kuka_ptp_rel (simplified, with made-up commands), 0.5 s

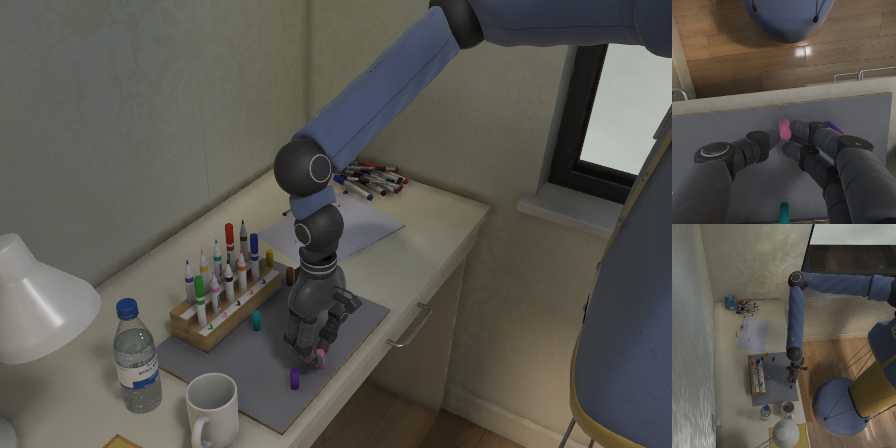R joints 72 33 -107 108 -70 -23 87, 595 -118 51, 0 -1 -100, 23 97 -1, 6, tips 0 -16 177, 15 16 178, -15 9 178. Torso joints 863. Base. Camera 151 670 922, 39 -74 -56, -87 -48 3

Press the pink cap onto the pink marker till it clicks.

PTP_REL {A1 0.24, A2 0.08, A3 0.17, A4 0.36, A5 -0.34, A6 0.16, A7 0.31}
GRIP(0.0)
SET_thumb({thumb_x 0.0, thumb_y 4.5, thumb_z -1.8})
SET_index({index_x 0.0, index_y -3.8, index_z -1.3})
SET_middle({middle_x 0.0, middle_y -2.6, middle_z 0.1})
